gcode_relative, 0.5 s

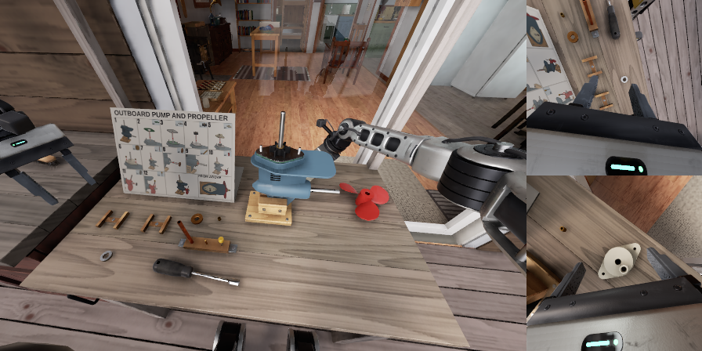R 661 -127 69, 32 38 -87, 76 -65 0, 110. L 327 434 232, -17 -29 -94, -87 50 0, 56. Base. Head 5 45. Camera 121 7 512, 71 7 -70, 9 -100 0

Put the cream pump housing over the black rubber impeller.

T1 G91 G1 X2.9 Y-1.6 Z-23.0 A0.0 B0.0 C-3.0 S84.0
